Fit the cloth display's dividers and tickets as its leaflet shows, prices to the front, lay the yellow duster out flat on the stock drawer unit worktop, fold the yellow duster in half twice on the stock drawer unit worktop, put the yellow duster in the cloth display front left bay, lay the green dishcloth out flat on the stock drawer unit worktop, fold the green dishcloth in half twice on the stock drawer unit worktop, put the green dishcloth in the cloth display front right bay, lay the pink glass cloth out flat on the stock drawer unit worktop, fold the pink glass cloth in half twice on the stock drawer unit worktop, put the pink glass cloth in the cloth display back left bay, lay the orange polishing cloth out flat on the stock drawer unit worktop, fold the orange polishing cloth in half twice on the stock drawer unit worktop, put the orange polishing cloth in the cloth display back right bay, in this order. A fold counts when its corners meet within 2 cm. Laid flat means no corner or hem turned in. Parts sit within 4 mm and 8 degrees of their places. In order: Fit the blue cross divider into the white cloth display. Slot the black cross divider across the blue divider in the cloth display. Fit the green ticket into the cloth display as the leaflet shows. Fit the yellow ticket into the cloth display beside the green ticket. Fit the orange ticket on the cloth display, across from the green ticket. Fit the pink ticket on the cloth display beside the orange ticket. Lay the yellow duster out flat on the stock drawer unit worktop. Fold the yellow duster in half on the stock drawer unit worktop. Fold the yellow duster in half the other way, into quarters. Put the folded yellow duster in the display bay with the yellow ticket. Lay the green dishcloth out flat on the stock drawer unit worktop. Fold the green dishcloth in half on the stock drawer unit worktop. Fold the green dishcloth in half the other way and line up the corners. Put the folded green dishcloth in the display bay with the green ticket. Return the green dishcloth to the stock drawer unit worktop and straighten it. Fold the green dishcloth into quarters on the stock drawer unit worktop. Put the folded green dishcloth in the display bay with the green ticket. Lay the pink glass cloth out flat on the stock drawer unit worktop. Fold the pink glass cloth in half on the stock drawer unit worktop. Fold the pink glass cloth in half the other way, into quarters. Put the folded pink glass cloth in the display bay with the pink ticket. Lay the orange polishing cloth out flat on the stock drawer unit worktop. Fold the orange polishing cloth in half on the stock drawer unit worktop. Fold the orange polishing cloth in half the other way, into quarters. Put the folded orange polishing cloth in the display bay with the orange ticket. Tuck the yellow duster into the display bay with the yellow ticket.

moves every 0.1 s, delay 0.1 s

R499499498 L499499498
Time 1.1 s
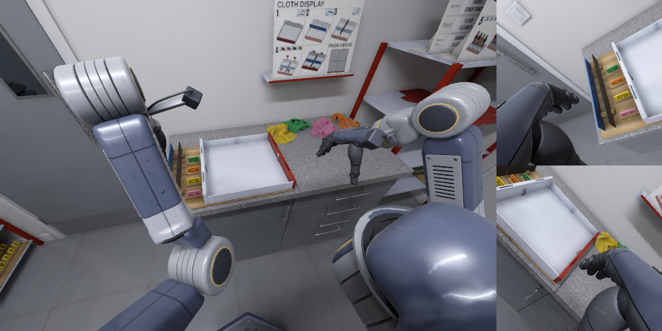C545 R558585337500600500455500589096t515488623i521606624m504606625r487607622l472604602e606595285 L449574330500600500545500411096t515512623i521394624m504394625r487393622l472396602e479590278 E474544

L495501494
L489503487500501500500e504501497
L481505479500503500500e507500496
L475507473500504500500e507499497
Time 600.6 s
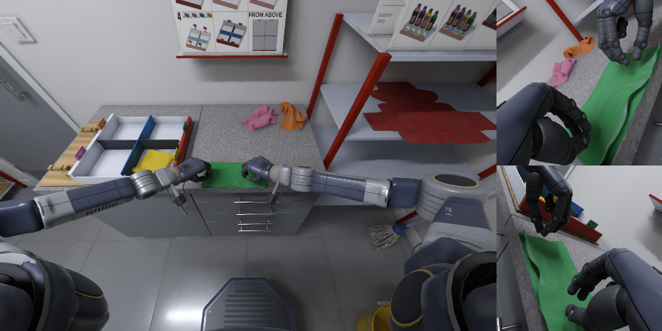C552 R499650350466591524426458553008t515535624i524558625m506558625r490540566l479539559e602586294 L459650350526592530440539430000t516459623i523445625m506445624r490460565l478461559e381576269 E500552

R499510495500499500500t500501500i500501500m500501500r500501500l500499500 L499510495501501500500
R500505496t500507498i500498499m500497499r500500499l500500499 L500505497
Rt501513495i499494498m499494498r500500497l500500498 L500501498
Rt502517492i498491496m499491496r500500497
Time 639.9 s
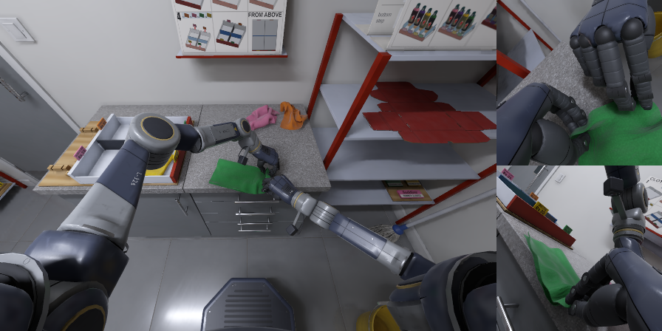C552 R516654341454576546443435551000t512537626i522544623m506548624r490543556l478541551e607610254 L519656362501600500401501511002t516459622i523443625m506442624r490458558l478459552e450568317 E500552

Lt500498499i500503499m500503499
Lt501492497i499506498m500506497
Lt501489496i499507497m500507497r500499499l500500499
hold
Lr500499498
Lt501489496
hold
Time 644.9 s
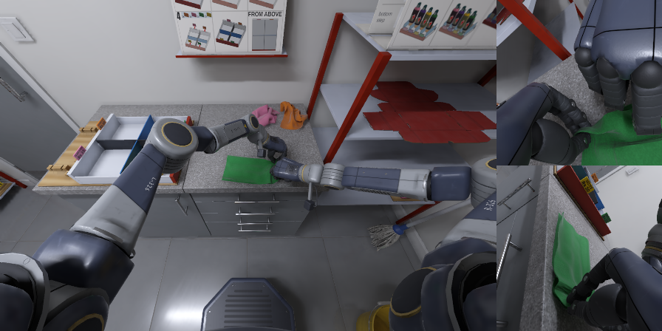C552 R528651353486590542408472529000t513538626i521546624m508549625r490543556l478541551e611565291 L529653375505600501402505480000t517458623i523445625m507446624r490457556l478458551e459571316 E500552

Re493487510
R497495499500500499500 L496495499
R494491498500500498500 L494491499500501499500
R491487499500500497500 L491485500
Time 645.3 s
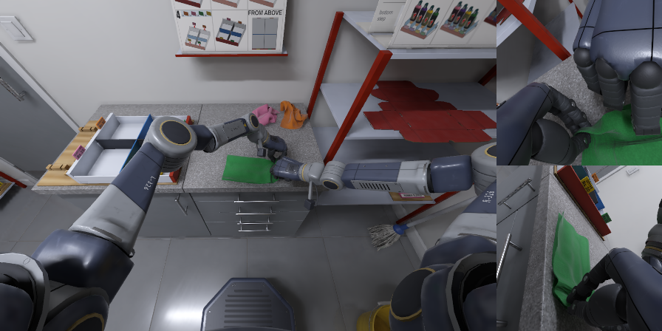C552 R528649353486590542408473529000t513538626i521546624m508549625r490543556l478541551e610561292 L529651374505600501402505480000t517458623i523445625m507446624r490457556l478458551e457568316 E500552

R488484499500499497500 L488482499501501498500
R486482500499499497500 L486482500501501498500
R484482500499499496500e499505501 L486482500500501498500
R482484500499499496500e498514501 L485484500500501498500
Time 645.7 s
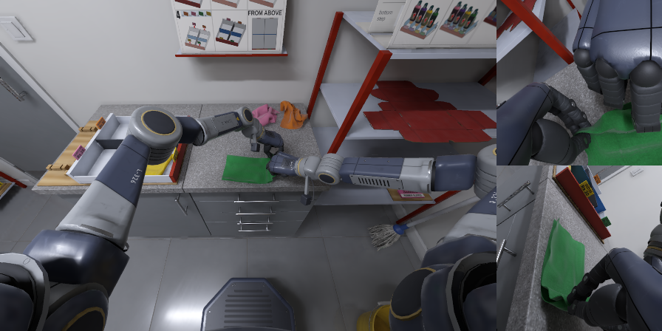C552 R523642354490591541407477528000t513538626i521546624m508549625r490543556l478541551e610562292 L524644375508600502402508482000t517458623i523445625m507446624r490457556l478458551e449562317 E500552

R482486500500499495500e494510506 L483487500500501498500
R481487500500499494500e489503512 L481489501500501497500
R480487501499499495500e487499514 L480489501501502497500
R479487500499499495500e485495516 L481488500501502497500
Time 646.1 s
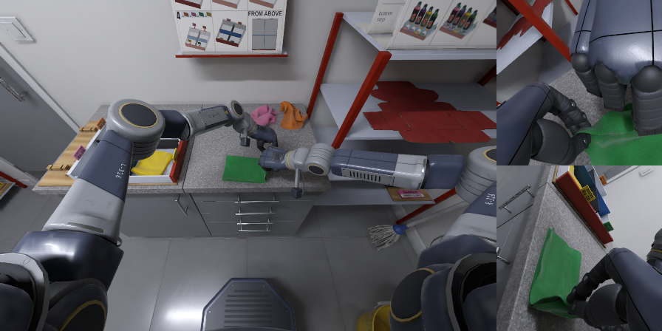C552 R515637354496592540405485527000t513538626i521546624m508549625r490543556l478541551e606565296 L517639376511599502402512483000t517458623i523445625m507446624r490457556l478458551e441560317 E500552

R479487500500499494500 L482488501500501497500
R479489500500499494500 L481491501500501497500
R479492501499499494500 L481493500500502497500
R478496501499498494500 L480497500500502497500
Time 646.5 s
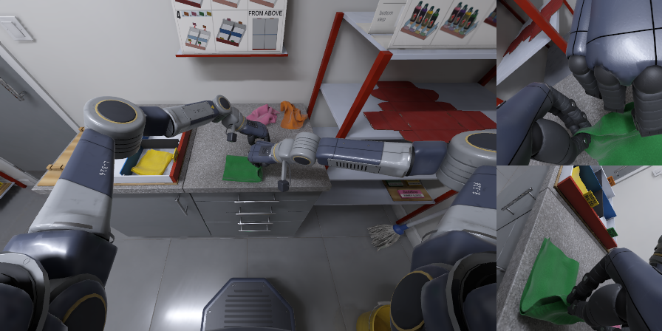C552 R508632355503592539404492525000t513538626i521546624m508549625r490543556l478541551e601563301 L510634376515599502402516485000t517458623i523445625m507446624r490457556l478458551e435559316 E500552

R477499501499498493500 L478501501501502497500
R476501501499498492500 L478502501501502496500
R476501501500498492500e468492518 L478502501500502496500
R478505501500498493500e468494516 L480505500500502496500
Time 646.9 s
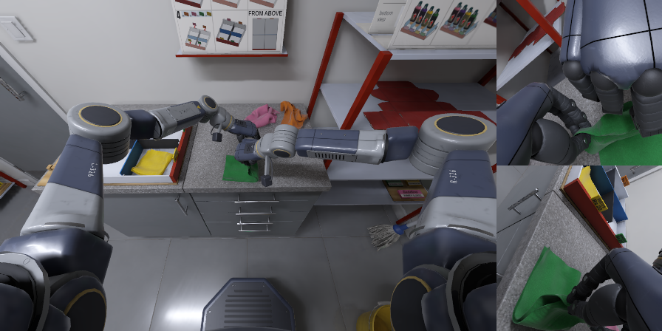C552 R499632356511592537403503523000t513538626i521546624m508549625r490543556l478541551e589560309 L501634377521598503403521489000t517458623i523445625m507446624r490457556l478458551e428561314 E500552

R481510500500498493500e471500513 L482509500500502496500
R483513500499498493500 L484512500500502497500
R483514500499498493500 L485512501501502497500
R483514500500498493500t505529488 L485512500501502497500
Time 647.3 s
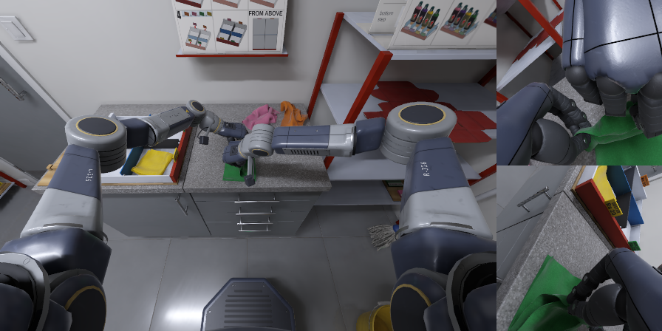C552 R489637356522590537403515519000t513538626i521546624m508549625r490543556l478541551e573560316 L493639378527596502404527492000t517458623i523445625m507446624r490457556l478458551e425568313 E500552

R484515499500498492500 L485513499500501496500
R486516499500498493500 L488514500500501496500
R488517499500499494500 L490515500500502497500
R491515499500499495500 L493513499500502498500
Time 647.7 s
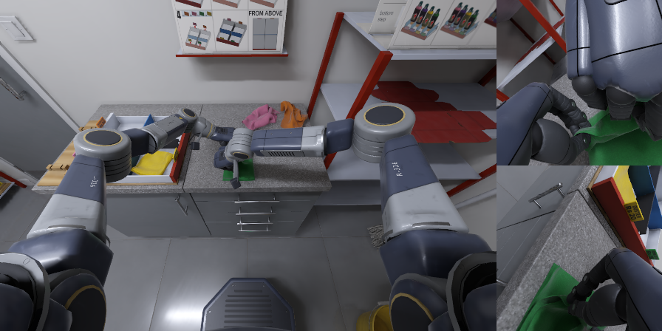C552 R483644357530588537405526517000t513538626i521546624m508549625r490543556l478541551e562563318 L487645378532595502406532494000t517458623i523445625m507446624r490457556l478458551e427576312 E500552

R494510499500499496500e483503501 L496509499
R496505498500499498500 L498505498
L500501498501500500500
hold
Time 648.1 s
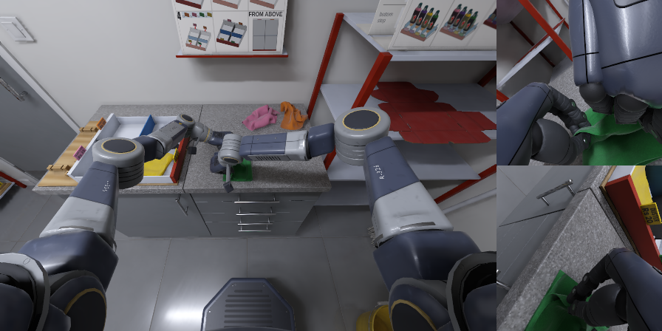C552 R480649357534586537406531516000t513538626i521546624m508549625r490543556l478541551e557565318 L485649379534594501406534495000t517458623i523445625m507446624r490457556l478458551e429580311 E500552

L501499498500500500500
hold
R501499499
hold
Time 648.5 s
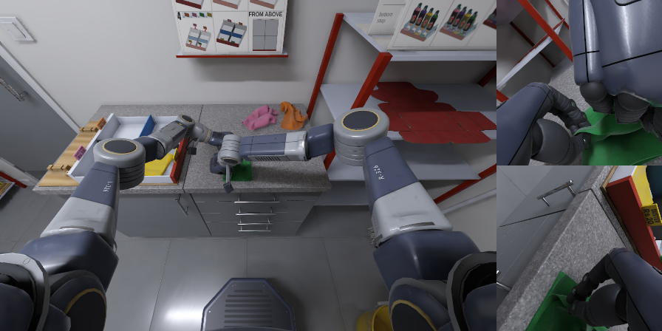C552 R480649357534586537406531515000t513538626i521546624m508549625r490543556l478541551e557565318 L485650379534594502406534496000t517458623i523445625m507446624r490457556l478458551e430580312 E500552

hold
L501498498
R502499499 L502498498
hold
hold
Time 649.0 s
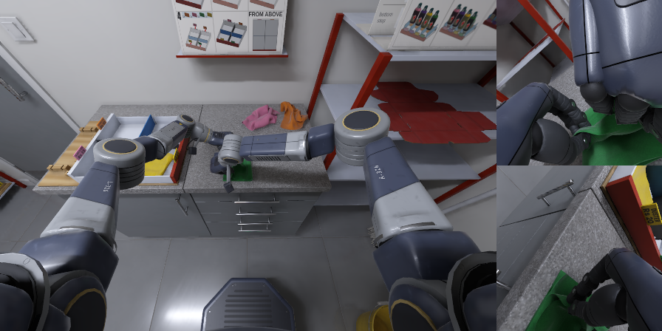C552 R481649357534586537406531515000t513538626i521546624m508549625r490543556l478541551e557565318 L485649379534594502406534496000t517458623i523445625m507446624r490457556l478458551e430580312 E500552

R500499498
hold
R499499498 L499499498
R496501498 L496500498
R494502498 L493502498
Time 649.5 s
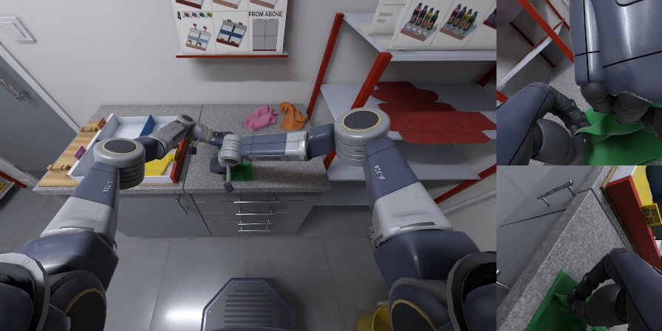C552 R480649357534586537406531515000t513538626i521546624m508549625r490543556l478541551e556565318 L484649379534594502406534496000t517458623i523445625m507446624r490457556l478458551e429580312 E500552

R493502497 L491503499
R492501497t505527489i499491496m497490495 L492503499
R493500498t504517493i501499499m498497497r500499502l500499501 L494500498t500491497i499506498m499504498r500501502l501501502
R495498498t503506497i503508502m500503499r500498507l501498505 L495498498t499505500i500497499m499495500r500502506l500501503
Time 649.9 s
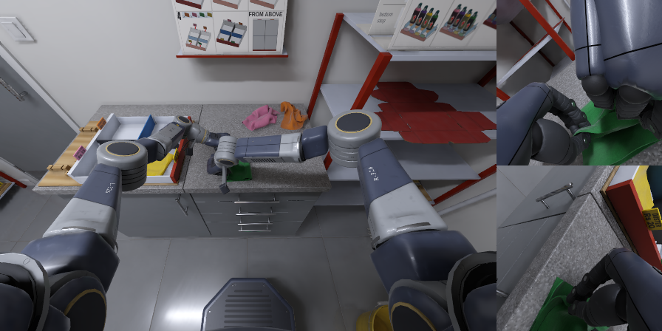C552 R477650356534586537406531515000t512538625i522546624m505550625r490542556l478541551e553566318 L481651379534594501406534496000t517458623i523445625m507446624r490457556l478459552e430581311 E500552

R495497498t503493499i501513501m502513500r500498509l501498508 L495497498t498512502i500492500m500491501l500502505
R494498498t503499499i502513502m501506501 L495497498r500501504
R495498499t502488500i500517499m500512501r500500504 L495497498t499514502i500489501m500490501r500500502l500500502
R496498499t500496500i501508499m500503500 L495498498t500507500i500494500m500494500r500500502l501500502
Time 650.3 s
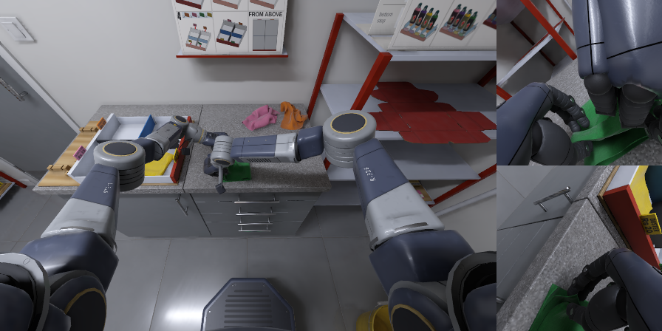C552 R474649356534586537406531515008t515535624i524557626m507559625r490540565l479539559e552566318 L479650379534594502406534496016t515469624i523437625m507438625r490459562l478461556e429581311 E500552

R495498499t500489500i500511499m500510499l500500501 L496498497t500509500i500492500m500491500r500500502
R495498499t500491500i500508500m500509500 L496498497r500500502
R495498499t500492500 L495497498t500504500m500496500r500500502l500500502
R495496499 L494495498
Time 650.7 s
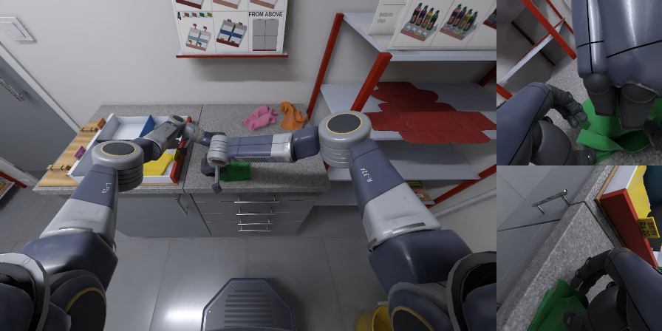C552 R472648356534586537406531515034t515523624i524571625m507571625r490541566l479539560e549566318 L476650379534594502406534496035t515479625i523428625m507428625r490459565l479461558e429581311 E500552

R495493499 L495492497r500501501
R495489499e495493500 L495489497
R496486499 L496486497
R497484499 L497484497
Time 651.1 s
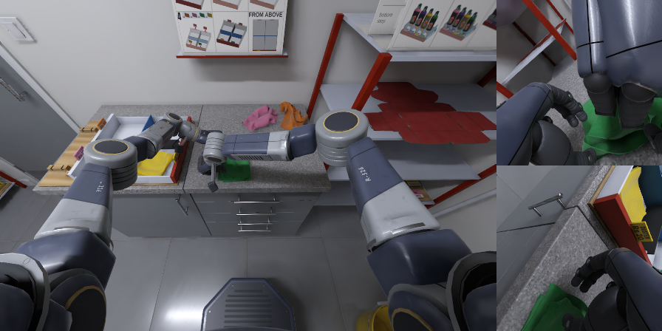C552 R469645356534586537406531515036t515522624i524572625m507572625r490541566l479539560e547564318 L473646379534594502406534496036t515479625i523428625m507428625r490460566l478461560e425578310 E500552

R498484499 L498483497
R499486499 L499485498
R501492499 L500491498
hold
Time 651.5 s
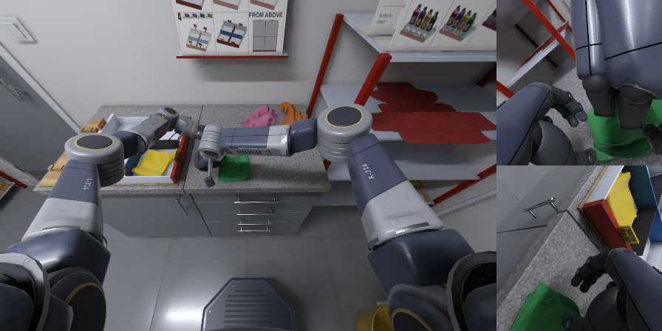C552 R469640356534586537406531515036t515522624i524572625m507572625r490541566l479539560e548562318 L472641379534594502406534496036t515479625i523428625m507428625r490460566l478461560e421574310 E500552

hold
hold
hold
R505498499499501503500m500499500 L500498498500498500500t500499500m500501500
R510497499498502507500t500501500i500501500 L499496497500496500500t500498500
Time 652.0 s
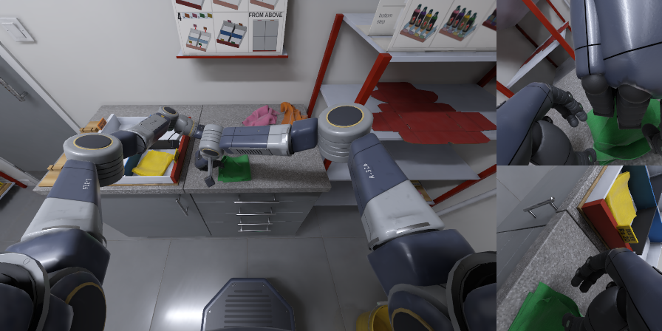C552 R469640356533587537406529516036t515522624i524572625m507572625r490541566l479539560e549562318 L472641379534594502406534495036t515479625i523428625m507428625r490460566l478461560e420574310 E500552

R516496499498504510500t500506499i500498500m500497499r500500499l500500499 L497494496500494500500t501494499i500503499m500503499l501500499
R519496499497505512500t500503500m500498500r500499500l500500499e533502499 L496494495500493500500t500498500i500503500m500502500l501500500e481490493
R519496499496505513500t500503500i500499500m500498500 L496494495500492500500t500494499i500503500m500503499
R519495499496505513500t501509499i499496500m499495499r500500497l500500498 L496493496500492500500t500499500m500502500
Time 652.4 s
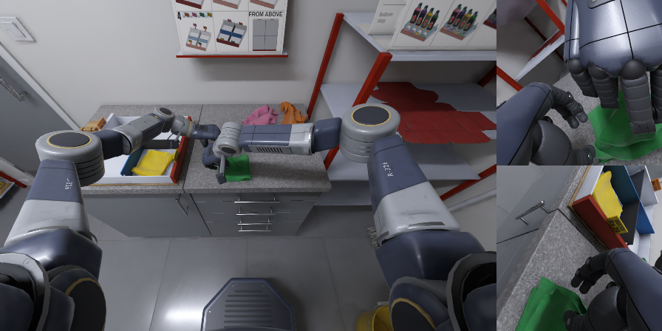C552 R476637356520593531403514521030t515525624i524570625m507570625r490540566l479539559e563562318 L470638378534594505407534485029t515475624i523431625m506431625r490460566l479461559e411569306 E500552

R520495499497504513500t500500501i500500501m500499500r500501500l500500501 L495493496501492500500t500496500
R520496499497504513500t500506499i500496500m500496499r500501499l500500499 L495494496501492500500t501491498i500504499m500504499r500500497l500500498
R520496499496505513500t499497501i501498500m500500501r500500502l500500501 L495494496500491500500t500499500i500501500m500501500r500499500l500501500
R520497499496505512500t500504499i500497499m500498500r500500501 L495495493500491500500t500494498i500504499m500504499r500499498l500500499
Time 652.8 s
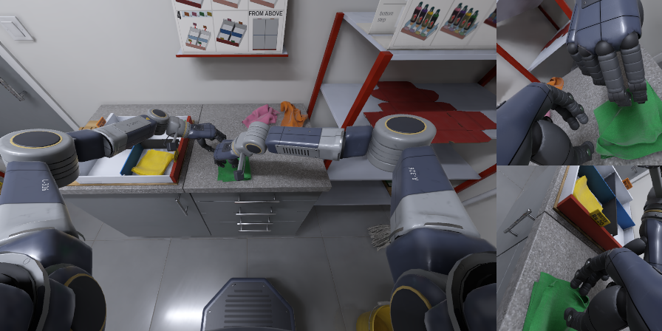C552 R482636356505597525404498527022t515530624i523568625m506566624r490541565l479539558e575566315 L468635377533594510409534475020t516468623i523433625m506434624r490460564l479461558e405566303 E500552

R519500500497505512500t500499501i500498500m500499501l500500501e528514485 L496499488500489500500t499503501i500498501m500499501r500500502l500500501
R519503500497504513500t500504499i500497499m500498499r500500499e526516484 L497502482500487500500t500496499i500502500m500502500r500500499l500500499
R519505500497504513500t500500501i500498500m500497500r499500500 L498504478500486500500t500502502i500501501m500501501r500500502l500500501
R518505500497505513500t500503499i500499500 L498505478500486500500t500501500i500501500m500501500r500500501
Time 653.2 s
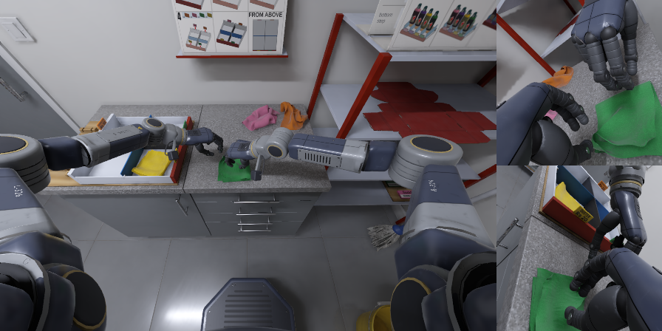C552 R491637357485597520409479535018t515532624i524564625m506564625r490540565l479539559e591575306 L466637370530594516417534457017t515467623i523435625m506435625r490460565l479461558e394562294 E500552

R518504500497505513500t501509498i499497500m500496499r500500498l500500498 L499503480500486500500t500494499i500504499m500504499r500500499l500500499
R518505500497504513500t500502500i500497500m500497500r500500501l501500500 L499504480500487500500t499500500i500503500m500502500r500500501l500500501
R514503500498503510500i500497500r500500501l500500501 L498503483501489500500t500496500i500503500m500502500r500500499l501500500
R510502499499503507500t499500500i500499500m500499500r500500501l500500501 L498501488500492500500t500502501m500501501r500500501l500500501
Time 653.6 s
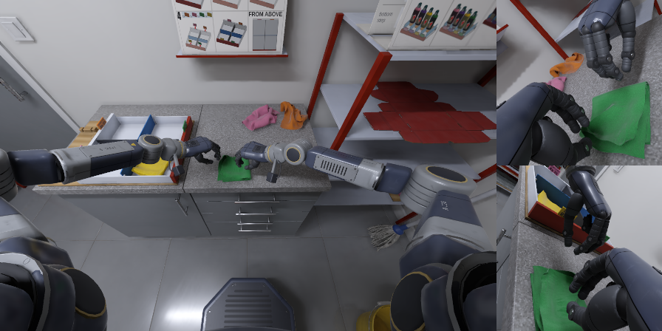C552 R497639357469594517416465541011t516535624i523561625m506560625r490540566l479539559e599587296 L465638363527594522427534441013t515466624i523438625m506438625r490460566l479461559e388560287 E500552

Rt499498501i500499501m500500501 L499501494t500497500i500502500m500502500
Rt500505499i500498500m500498500 L500500498t501489496i499506498m499506498r500500498l500500498
Rt500498500i500499500m500500501 Lt500498500i500501500m500501500r500501500l501500500
R501500499t500498500 Lt500505502r500500501l500500501
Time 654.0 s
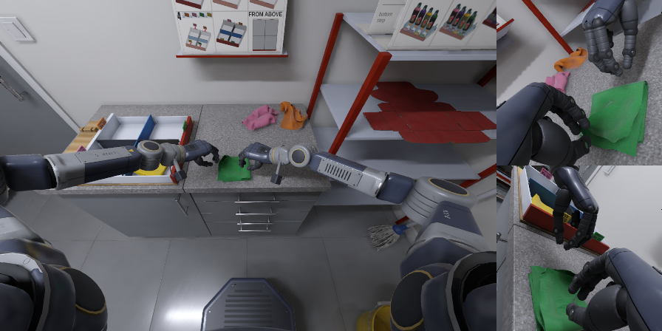C552 R498639357467593518418462543008t515537624i523560625m506559625r490540566l478539559e600589294 L465639361526594522429534439002t516459622i523442624m506442624r490460565l479461558e387560286 E500552

Rm500501500
hold
Lt500501500
hold
L500500500
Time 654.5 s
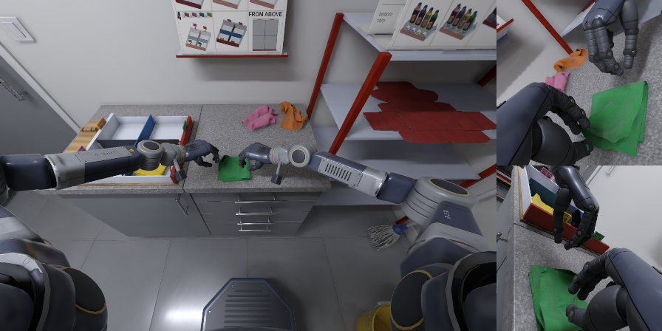C552 R499639357467593518418462543012t515533624i523560625m506560625r490540566l478539559e600589294 L465639361526594522428534439011t515466625i523440625m506440625r490460566l478461560e387560286 E500552

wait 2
R500499499
hold
R502499499 L501501500500502501500t500501500i500499500m500499500
R504499499 L503503501499505502500
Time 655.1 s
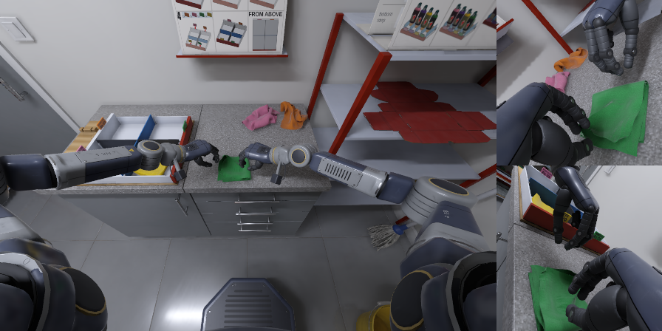C552 R499639357467593518418462543012t515533624i523560625m506560625r490540566l478539559e600589294 L465639362526594522428534439011t515466625i523440625m506440625r490460566l478461560e388560287 E500552

R507500499t500502500i500499500m500499500 L505504501499508503500t500502500i500498500m500498500
R509500500t501508498i500497499m500496498r500500499l500500499 L506506502498512504500t500502500
R511499500t500502500i500499500m500498500r501500500l501500500e504502495 L506508503497514505500t500503500i500497500m500497500
R511499499t501508498i499496499m500496499r500500498l501500499e504502494 L507508503497514505500
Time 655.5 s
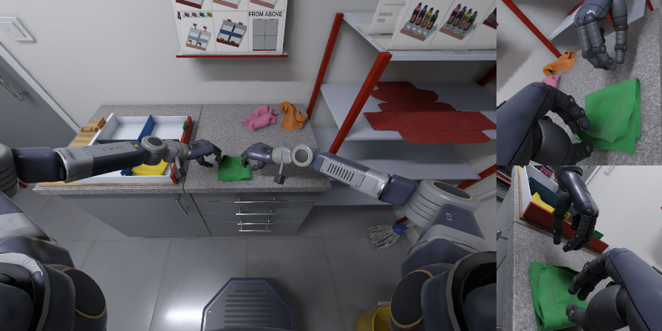C552 R502639358467593518418462543006t516538623i523558625m506558624r490540565l478539559e602590292 L467641363524596516418529450016t515469625i523438625m506438625r490460566l478461560e393559293 E500552

R511500499t500499500i500501500m500501500r500500501l500500501e503504493 L507508503497514505500t500502500i500498500m500498500
R511500499t500507498i500497499m500497499r500500499l500500499e503505493 L507509503497515505500
R512501499t499497501i501501500m500500501r500500501l500500501e503505493 L506510503498515506500
R512501499t500505498i500497499m500496499r500500499l500500499e503505493 L505510502499514506500
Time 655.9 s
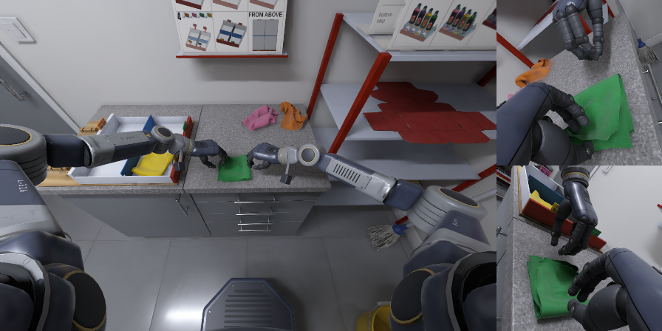C552 R507640358467593518418462543000t516541622i523557624m506556624r490540565l479539559e604592288 L469646364519598506407520468020t515471625i523436625m506436625r490460566l478461560e402560301 E500552

R512501500t500496502i500502501m500501501r500500501l500500501e503504493 L505511501499512505500
R511501499t501504499i499498500m500498499r500500499l500500499e502504494 L504514501499510504500
R510501499t500496502i500502501m500501501r500500501l500500501e502504494 L502514500499506503500
R507501499t500506498i500497499m500497499r500500499l500500499e501503496 L500511499500502501500
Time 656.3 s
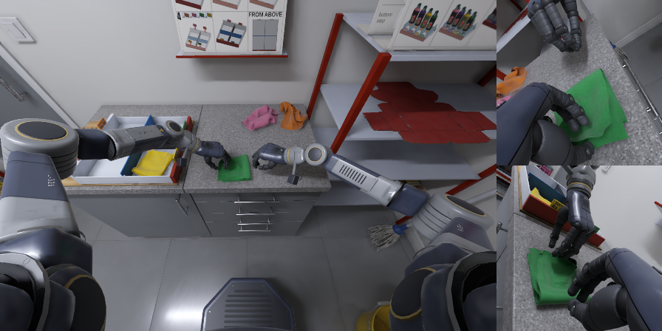C552 R512641358467593518418462543000t516542623i523556625m506555624r490540565l479539559e605594285 L471652365513599502402513484020t515471625i523436625m506436625r490460566l478461560e409564306 E500552

R504500499t499495502i501501501m500502501r500500501l500500501e500502498 L499507499
Re500501500
hold
hold
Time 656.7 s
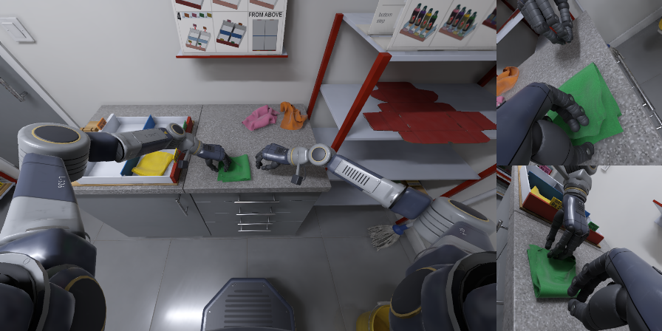C552 R513641358467593518418462543004t515538624i524557625m506556625r490540566l478539560e606594284 L471654365512599502402512485020t515471625i523436625m506436625r490460566l478461560e409565306 E500552

R500499499
hold
L500500499
L501501499
L501501499
L500502499
Lt500496499m500501500
R500500499 Lt501489497i500504499m500504499r500500498l501500498
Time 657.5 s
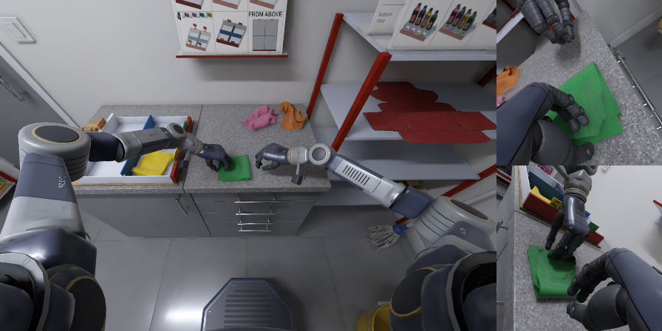C552 R513641358467593518418462543005t515537625i524557626m506556625r490540566l478539560e606594284 L471655365512599502402512485020t515471624i523436625m506436625r490460566l478461560e409565306 E500552

Lt502482494i499507498m499508497r500500497l501500497
Lt502482494i499508498m499508497r500500497
L500501498t501488496r500500497l501500497
Li499505499r500500497
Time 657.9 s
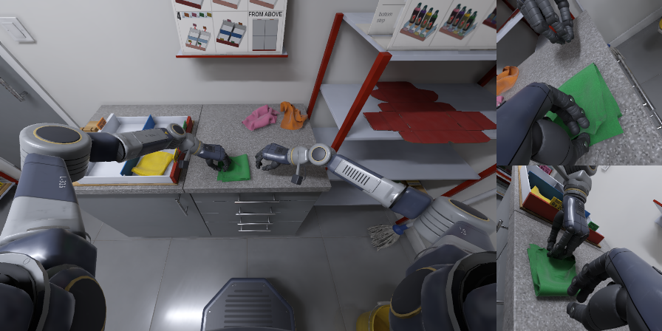C552 R513641358467593518418462543005t515537625i524557626m506556625r490540566l478539560e606594284 L471655365512599502402512485001t516457620i523440624m506441623r490460563l479461557e409566306 E500552

Lt501495499i500504499r500500497l500500498
Lt500497499i500503499m500503499r500500497l500500498
Lt501492497i500505498m500505498l500500498
L500502499t501491496i499505498m500506498r500499497l500499498
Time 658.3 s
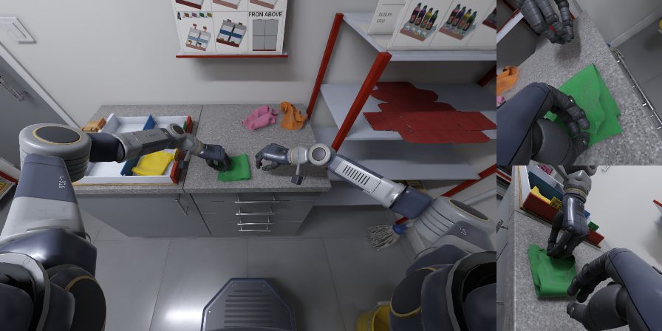C552 R513641358467593518418462543005t515537625i524557626m506556625r490540566l478539560e606594284 L471655365512599502402513485001t515457621i523442624m506441623r490460559l479461554e409566306 E500552

Lt502490496l500499498
L500501499i499505499
Lt502491497r500499499l500499499
Ll500499499
Lt502490496i499505498m500506498r499499499
Li499506498r499499499l500499499
Lt502490496
Lr500499499
hold
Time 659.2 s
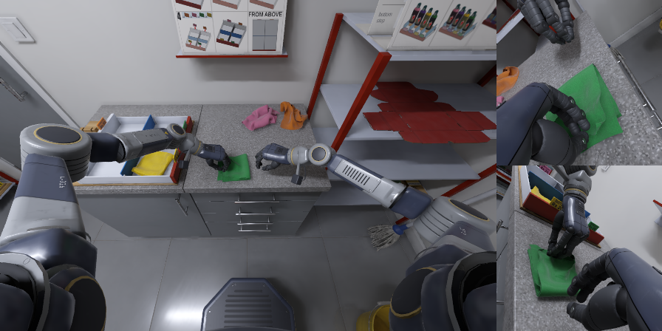C552 R513641358467593518418462543005t515537625i524557626m506556625r490540566l478539560e606594284 L471655365513599502402513485000t515456621i523443624m506443623r490458556l478458551e409566306 E500552

Lm500506498
hold
R498499499 L499501499t502489496
R495499500 L499499499m499506498
R490500502500500501500 L499497498t502491497i499505499m499505498r500500501l500500501
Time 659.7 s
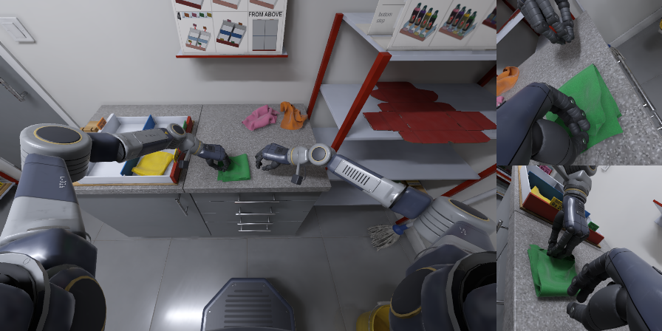C552 R513641358467593518418462543005t515537625i524557626m506556625r490540566l478539560e606594284 L471655365513599502402513485000t515456621i523443624m507443624r490457556l478458551e409566306 E500552

R487500503501500501500 L499494498500500500500t500501501i500499501m500501500r500501504l501501504
R485500502501500501500 L499492498500500498500t499513503i501493502m500495501r500502508l501502506
R485500502 L499491496500499495500t499516504i501492502m500494502r500501506l501502506
R484500503501500501500e490500511 L498491494501498492500t499515502i501492501m500493501r500500503l500501502
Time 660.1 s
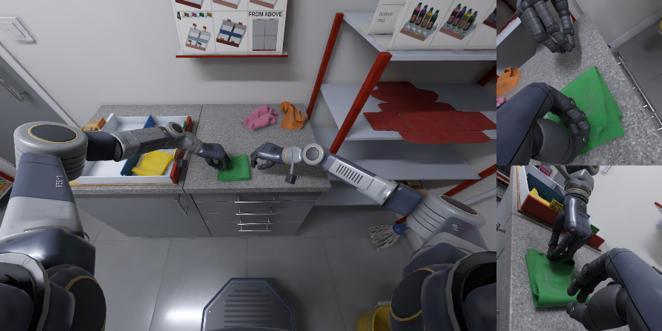C552 R507641359465592518418461543005t515537625i524557626m506556625r490540566l478539560e602595288 L471652365514599502402515485004t515460623i523442625m506441624r490459562l479460555e407565305 E500552

R484501504501500501500e489500511 L497491493502497489500t500508501r500500502l500500502
R485502504e489503509 L497491492502496488500t500504500i500497500m500497500r500500502l500500502
R486503503500500501500e489504507 L497493491503495488500l500501502
R487505502501500501500e489505506 L499496489503495488500r500500501
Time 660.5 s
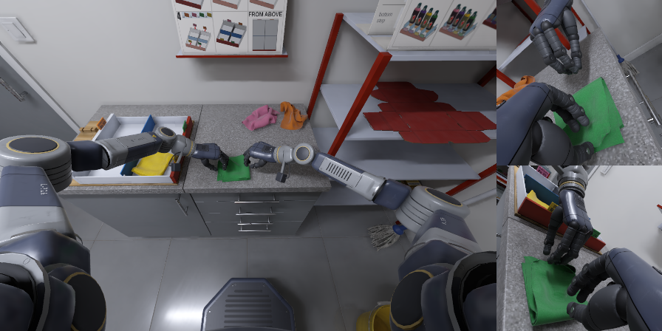C552 R501641361465592519419460542005t515537625i524557626m506556625r490540566l478539560e599595291 L470649363528596505406528481020t515471624i524436625m506436625r490459564l479460558e401568299 E500552

R489507501501500501500e490507504 L500499487503495488500t500501500i500499500m500499500r500501501
R490508501501500501500e490508503 L501501486503494487500t500501500m500499500
R490507501 L501501486503494487500
R492509500500500501500 L501504489503496491500
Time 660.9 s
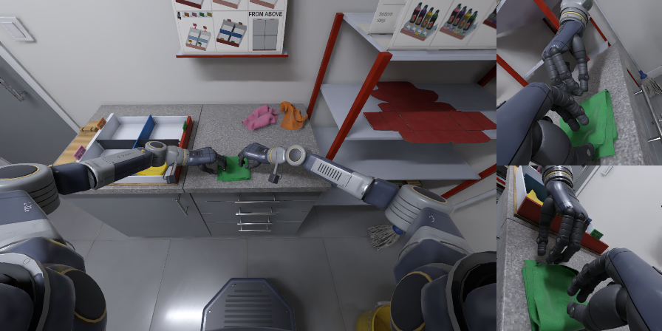C552 R495645363463591519419458542005t515537625i524557626m506556625r490540566l478539560e594597294 L471648357546588514416548475023t515472624i523434625m506434625r490460566l478461559e392580286 E500552

R496512500 L501508494501498496500
R499512499 L502510497
R501510499 L502508499500500500500
R501506499 L501504499
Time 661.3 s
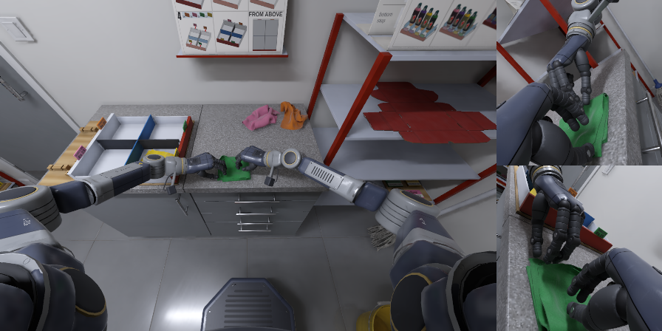C552 R493650363462591519420458542005t515537625i524557626m506556625r490540566l478539560e591602292 L471652355551584517420554473023t515472624i523434625m506434625r490460566l478461559e392586284 E500552

R500502499501500500500 L500501499
hold
hold
hold
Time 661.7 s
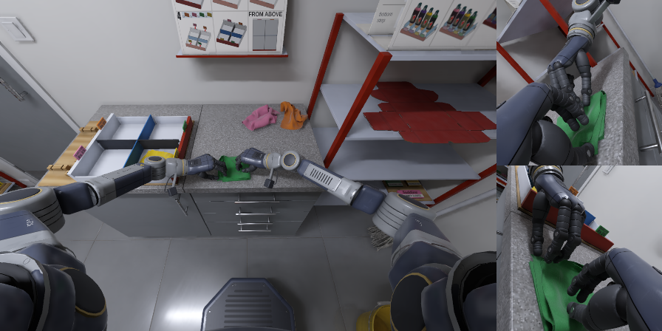C552 R493651363462591520420457542005t515537625i524557626m506556625r490540566l478539560e590603292 L471652355551584517420554473023t515472624i523434625m506434625r490460566l478461559e392586284 E500552

hold
R501501499
R501502498
R500503498
R500503499
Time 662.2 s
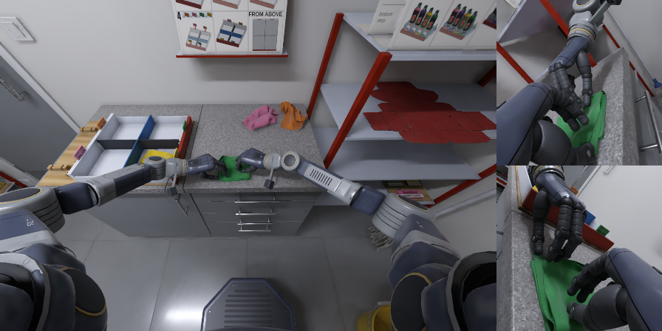C552 R493652363462591520420457542005t515537625i524557626m506556625r490540566l478539560e590604291 L471652355551584517420554473023t515472624i523434625m506434625r490460566l478461559e392586284 E500552

R500502499
R501501499
R501501499
hold
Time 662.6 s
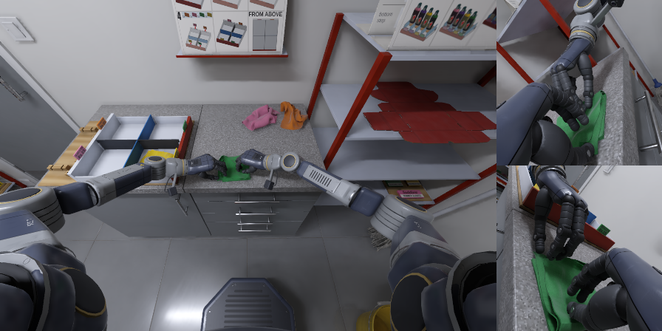C552 R494653363462590520420457542004t515538624i524557626m506556625r490540566l478539560e590604291 L471652355551584517420554473023t515472624i523434625m506434625r490460566l478461559e392586284 E500552

hold
L502498499500500499500
R500501499 L503497498
R500502499
Rt500498500 L501499499
